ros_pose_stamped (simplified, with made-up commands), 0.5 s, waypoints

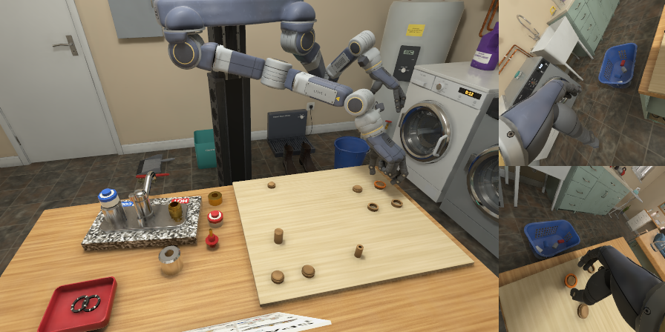R 572 226 61, 0 0 -100, 93 38 0, 48, tips 15 15 124, 23 78 125, 6 79 126, -10 40 66, -21 39 60. L 348 424 168, 0 0 -100, -80 -60 0, 96, tips 15 12 123, 21 -106 124, 4 -106 125, -13 -107 122, -28 -104 102. Base. Camera 1005 -417 539, -76 34 -55, 42 91 -2
right_pose: {position: {x: 0.5723, y: 0.2260, z: 0.0608}, orientation: {x: 0.557, y: 0.830, z: -0.001, w: 0.001}}
right_gripper: {position: 0.0480}
right_thumb: {thumb_x: 0.0151, thumb_y: 0.0154, thumb_z: 0.1243}
right_index: {index_x: 0.0234, index_y: 0.0781, index_z: 0.1254}
right_middle: {middle_x: 0.0064, middle_y: 0.0787, middle_z: 0.1256}
right_ring: {ring_x: -0.0097, ring_y: 0.0401, ring_z: 0.0660}
right_little: {little_x: -0.0214, little_y: 0.0387, little_z: 0.0598}
left_pose: {position: {x: 0.3480, y: 0.4244, z: 0.1684}, orientation: {x: 0.896, y: -0.445, z: 0.000, w: 0.001}}
left_gripper: {position: 0.0960}
left_thumb: {thumb_x: 0.0150, thumb_y: 0.0120, thumb_z: 0.1231}
left_index: {index_x: 0.0211, index_y: -0.1057, index_z: 0.1242}
left_middle: {middle_x: 0.0040, middle_y: -0.1062, middle_z: 0.1253}
left_ring: {ring_x: -0.0125, ring_y: -0.1069, ring_z: 0.1215}
left_little: {little_x: -0.0281, little_y: -0.1044, little_z: 0.1022}
base: {forward: 0.0000, left: 0.0000, turn_left: 0.000}

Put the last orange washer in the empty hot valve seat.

right_pose: {position: {x: 0.5687, y: 0.2276, z: 0.0304}, orientation: {x: 0.557, y: 0.830, z: -0.001, w: 0.001}}
right_gripper: {position: 0.0324}
right_thumb: {thumb_x: 0.0152, thumb_y: 0.0227, thumb_z: 0.1244}
right_index: {index_x: 0.0234, index_y: 0.0693, index_z: 0.1254}
right_middle: {middle_x: 0.0064, middle_y: 0.0681, middle_z: 0.1257}
right_ring: {ring_x: -0.0098, ring_y: 0.0401, ring_z: 0.0661}
right_little: {little_x: -0.0208, little_y: 0.0386, little_z: 0.0598}
left_pose: {position: {x: 0.3479, y: 0.4243, z: 0.1685}, orientation: {x: 0.896, y: -0.445, z: -0.001, w: 0.001}}
